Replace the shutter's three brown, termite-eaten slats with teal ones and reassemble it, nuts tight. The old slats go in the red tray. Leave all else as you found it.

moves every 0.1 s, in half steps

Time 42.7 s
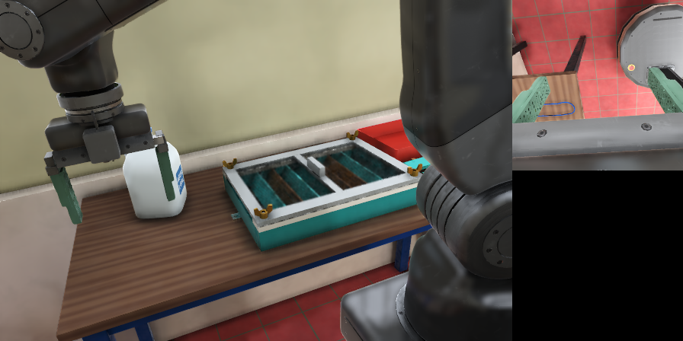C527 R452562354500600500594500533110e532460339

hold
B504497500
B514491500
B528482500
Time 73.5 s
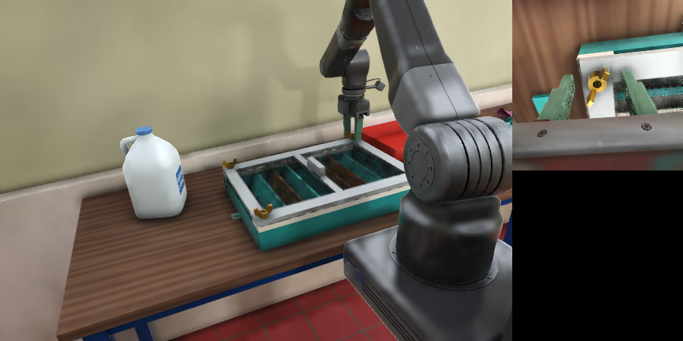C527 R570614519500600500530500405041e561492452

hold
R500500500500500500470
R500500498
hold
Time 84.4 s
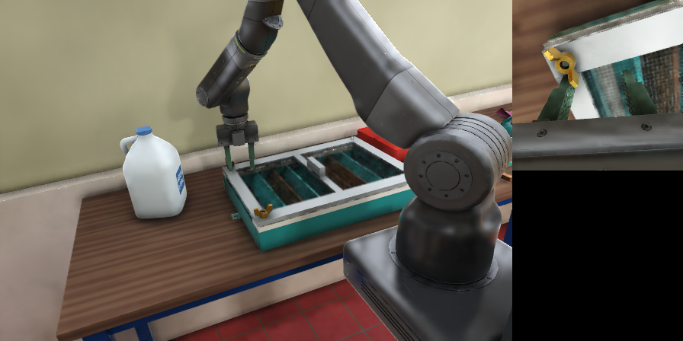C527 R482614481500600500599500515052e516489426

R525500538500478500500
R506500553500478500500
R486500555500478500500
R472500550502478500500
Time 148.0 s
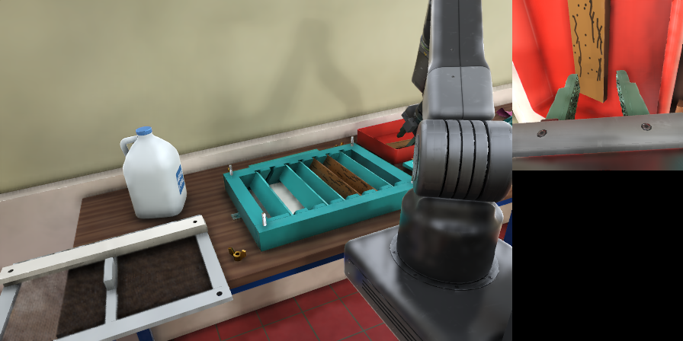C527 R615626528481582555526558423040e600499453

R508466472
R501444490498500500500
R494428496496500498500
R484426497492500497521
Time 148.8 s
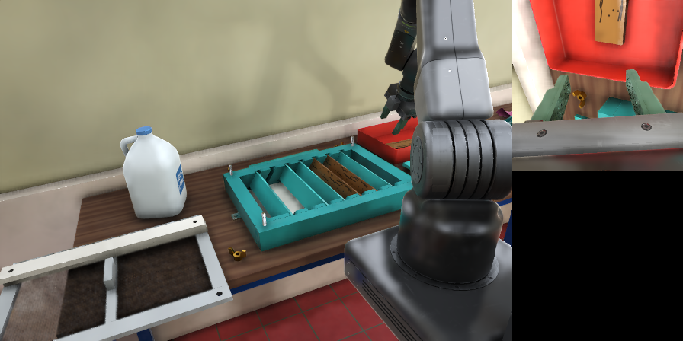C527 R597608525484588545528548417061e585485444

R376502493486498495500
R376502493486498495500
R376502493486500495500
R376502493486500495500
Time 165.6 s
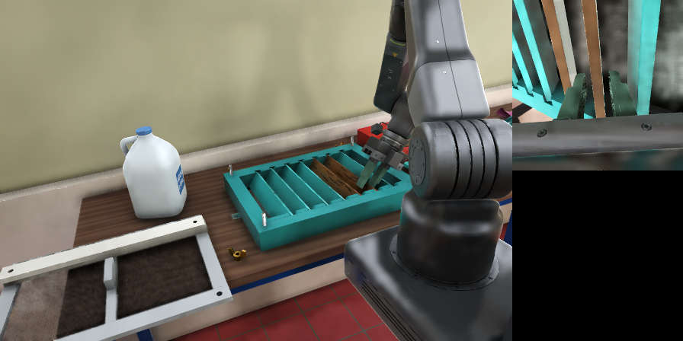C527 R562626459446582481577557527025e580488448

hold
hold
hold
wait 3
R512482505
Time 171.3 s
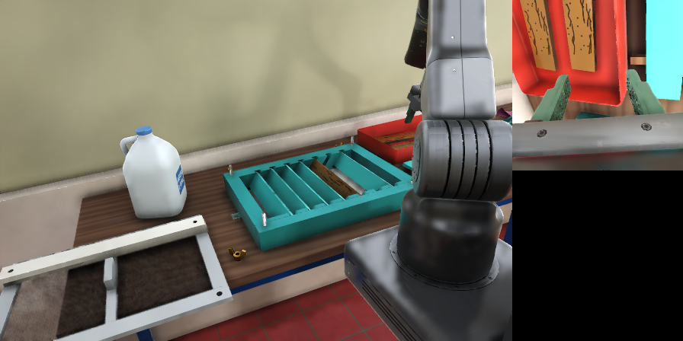C527 R617609510490594532527534410061e591484441

R524504365472504492500
R524506367472504492500
R521512377472504492500
R517536407474504492500
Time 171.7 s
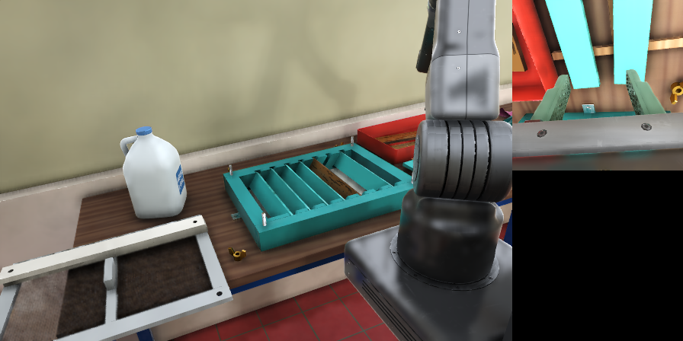C527 R622611483496599513525514404061e592477433

R510560441476504494500
R504566470480504495500
R501554490486502495500
R500530498
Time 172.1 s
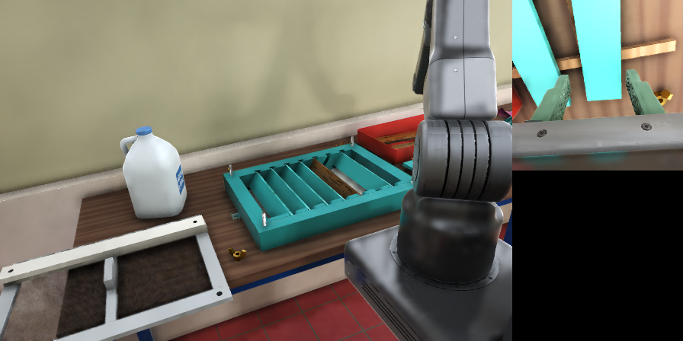C527 R623623478500600501523500403061e594484441

R500510498498500500500
hold
hold
R502516496
R506530494
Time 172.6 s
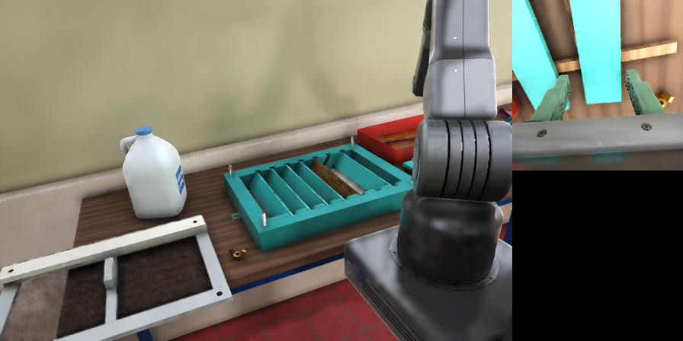C527 R623625478500600500523500403061e595486442

R506534494
R502530498
R500518498
hold
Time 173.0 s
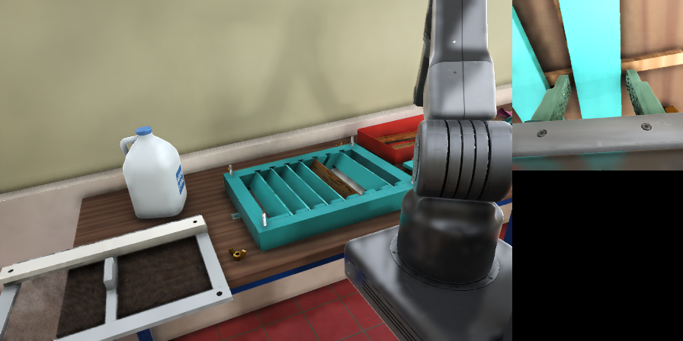C527 R624631477500600500523500403061e596490446

hold
R498500500500500500460
R498500500500500500460
R500502500500500500460
hold
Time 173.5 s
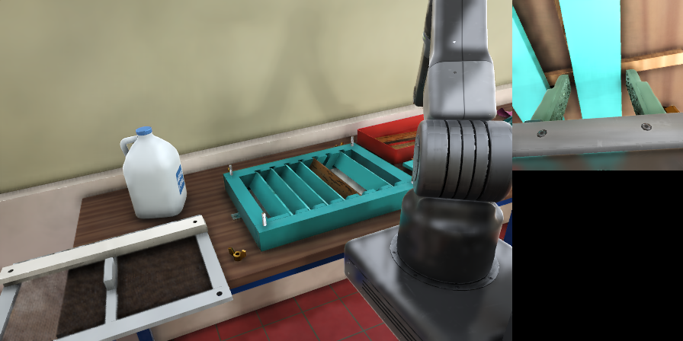C527 R624631477500600500523500403053e596490446

R500500498500500500460
R498500498500500500490
R498500498500500500490
R500500500500500500490
R500500500
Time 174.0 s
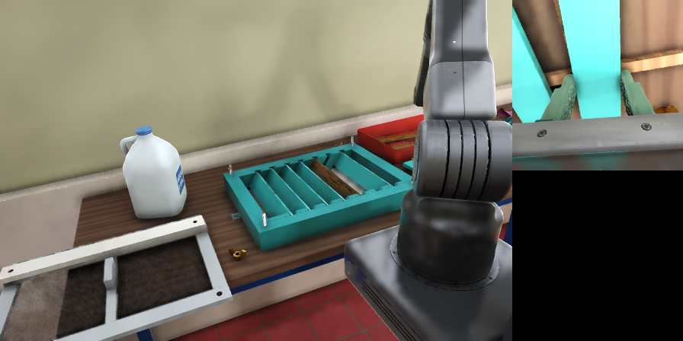C527 R624631477500600500523500403047e596490446

hold
hold
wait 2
R500476498
R500450498
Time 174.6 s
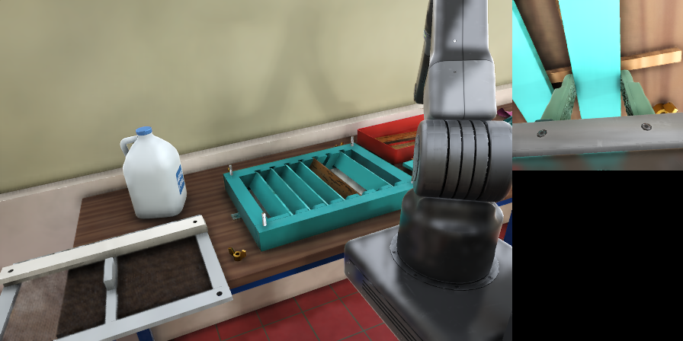C527 R624627477500600500523500403047e596488445

R500420500
R496404500500496500500
R478414492500484500500
R455442485500468498500
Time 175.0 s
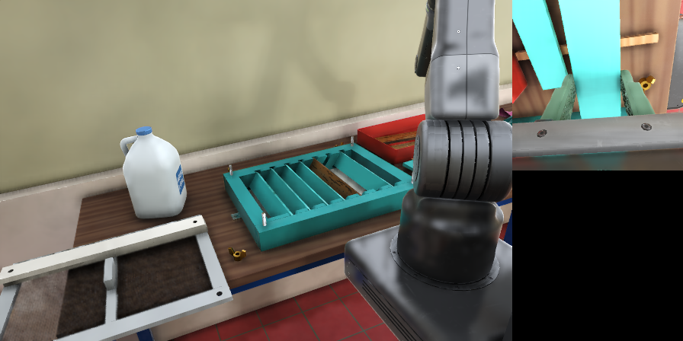C527 R621609476500600500532500405047e591477433

R425470479500446498500
R402490471500428500500
R390500466500420500500
R386502466500418500500
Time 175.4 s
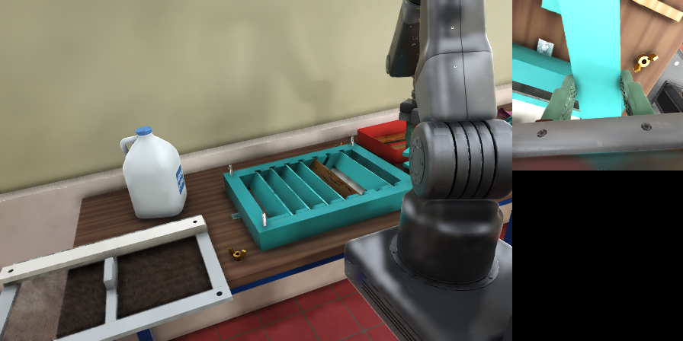C527 R599607470500600500576500436047e579471426

R384502466498418500500
R386500466500416502500
R386500466500416502500
R388502466500418500500
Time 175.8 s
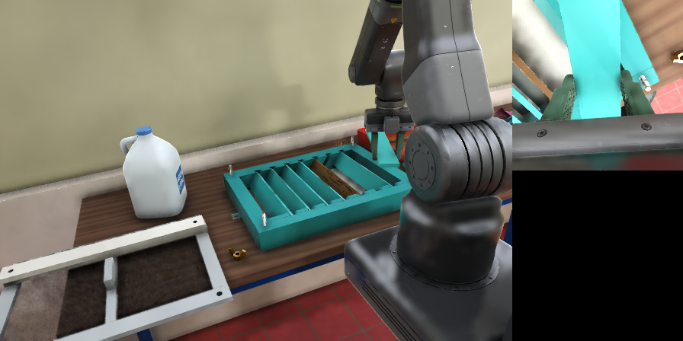C527 R574607462501600500600499494047e566468420

R400510471500428500500
R417520476500440502500
R447538484500462502500
R476550494500482502500
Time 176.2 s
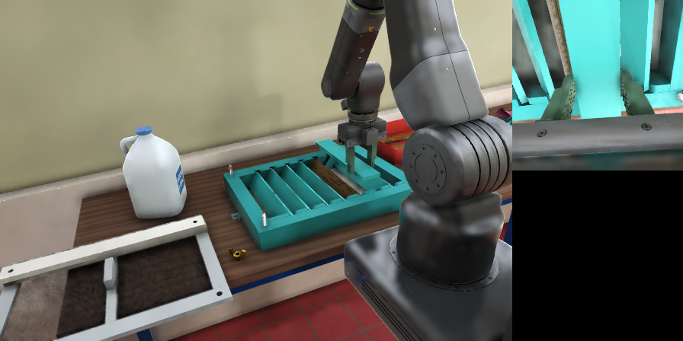C527 R559613458500600500595500532047e555469420

R492544499
R498532500
R500524500
R502520500500500500513
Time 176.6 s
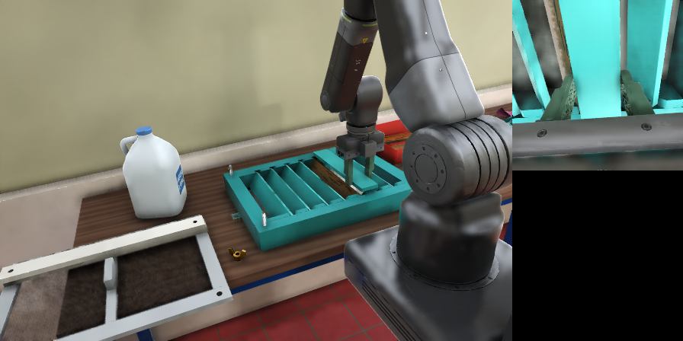C527 R559620458500600500594500533047e552474428

R500512500
hold
hold
hold
hold
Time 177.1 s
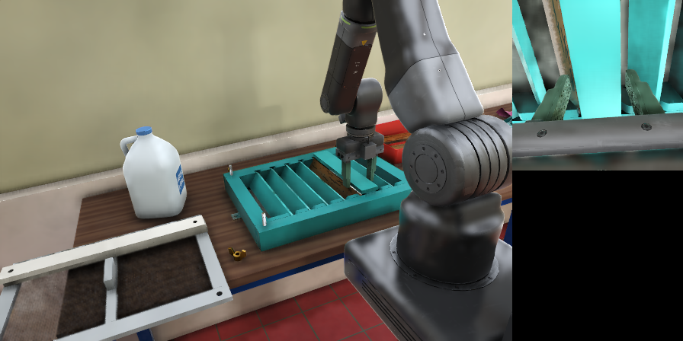C527 R559621458500600500594500533060e552475429

R500502498495500514500
R498504496490500529500
R496504498487502539500
R492502497487500541500
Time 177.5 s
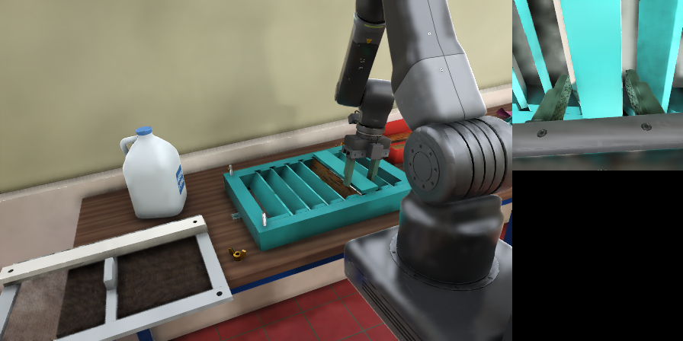C527 R558621458478597492592523531060e559476433

R492500497485500541500
R494500498485500541500
R496498498487500543500
R496496498487500541500
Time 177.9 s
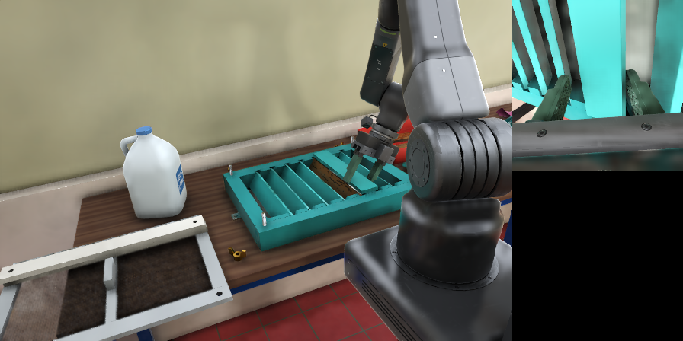C527 R557621457449584483580554527060e572481441

R496498498487500539500
R496496498488500533500
R500486498492500522500
R500478498
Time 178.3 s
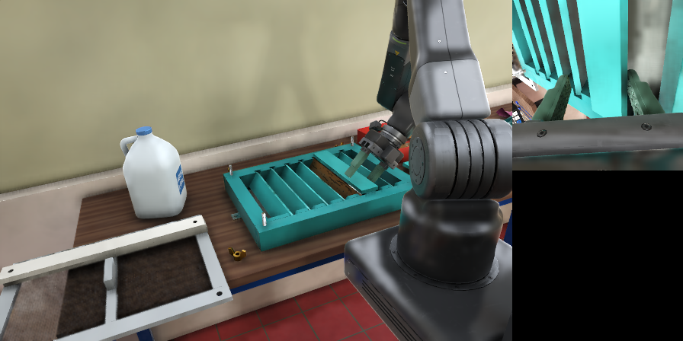C527 R557618457433571477567571523060e581487447

R500476498
R502478498500500500460
R502486500500500500460
R500496500500500500460
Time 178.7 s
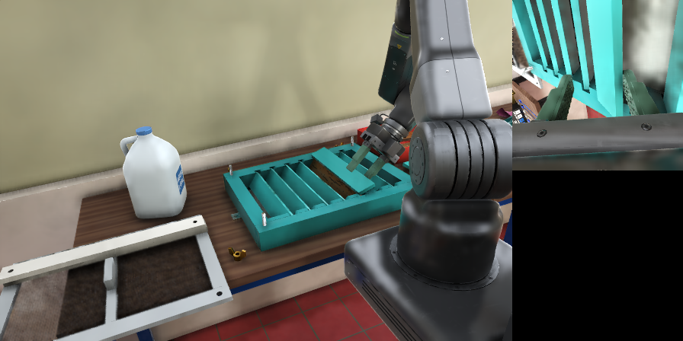C527 R557614457433571477567571523043e581484444

R498502500500500500460
R500502498500500500467
hold
hold
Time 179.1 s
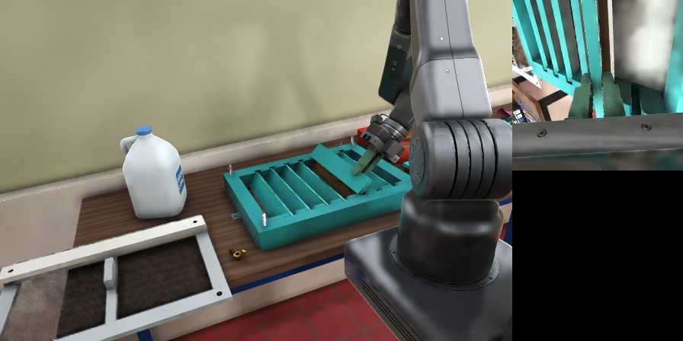C527 R557615457433571477567571523010e581484444

hold
R498500500
hold
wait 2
R512486505504500494500
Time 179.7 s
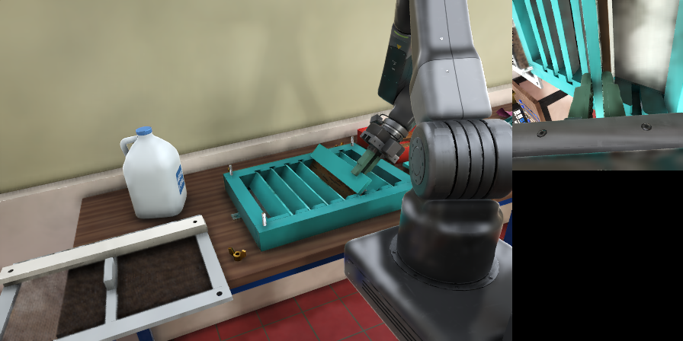C527 R557614457433571477567570523009e581484444

R529474510507502488500
R559476520511504483500
R578486526513504481500
R561498518509502487500
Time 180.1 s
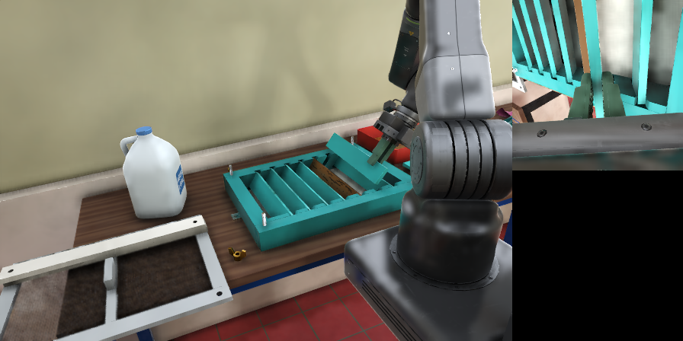C527 R570610462442580485576560526009e584478436

R529508510505502492500
R510510505
R502504500502500498500
hold
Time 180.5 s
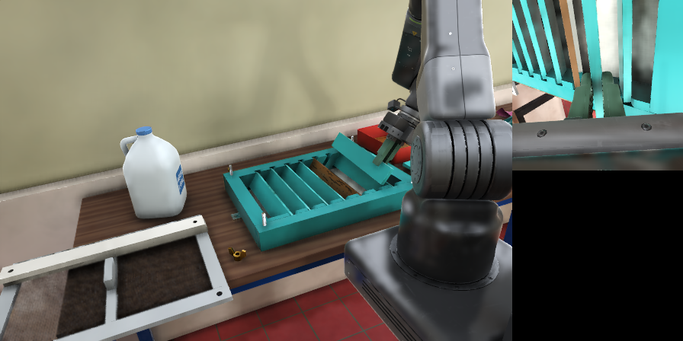C527 R572611462444582486577557527009e585478436

R498500498
hold
hold
R496506498
R490512495
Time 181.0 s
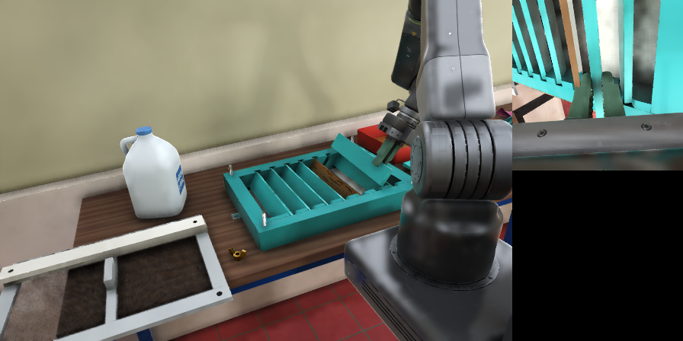C527 R572612462444582486578557527009e585479436

R488516493
R490514493
R494510494
R497508492500498500500
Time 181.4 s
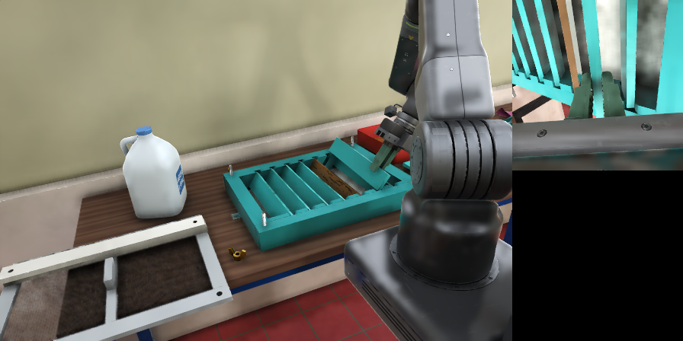C527 R570615461444582486577557527009e584480438

R494508494496496500500
R492510497494494498500
R488518497494496498500
R484522497
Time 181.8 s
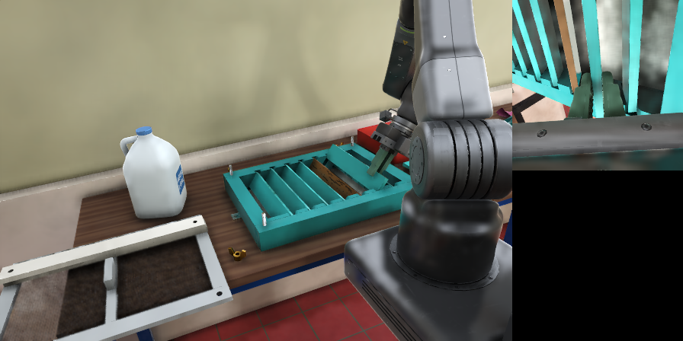C527 R568618460446582481577557527009e582482441

R484524497
R484524495
R484522495
R486520495
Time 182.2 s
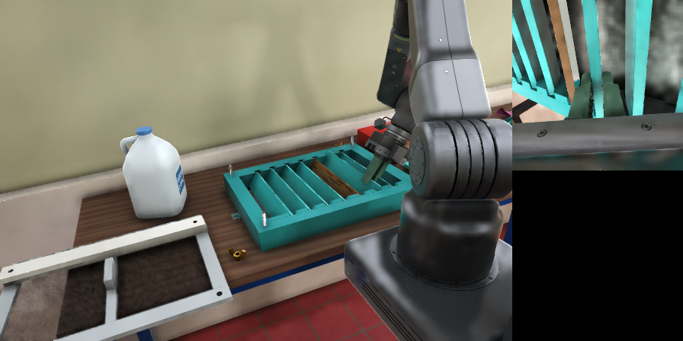C527 R564623459446582481577557527009e581485445

R488518495
R488518495
R492512495
hold
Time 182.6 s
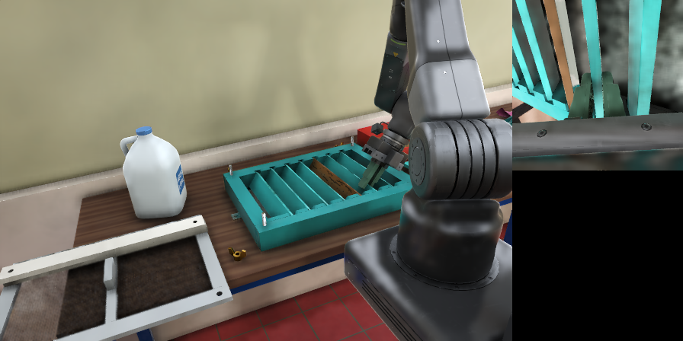C527 R563625459445582481577558527009e580488448

hold
R500504498500500498515
hold
hold
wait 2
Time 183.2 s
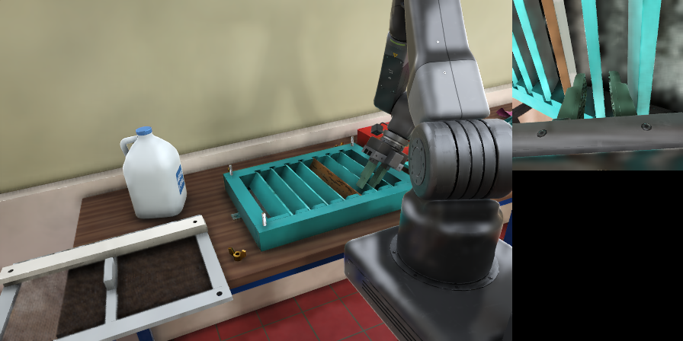C527 R563626459446582481577557527024e580488448

hold
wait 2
R514478505
R527456510
R522452506
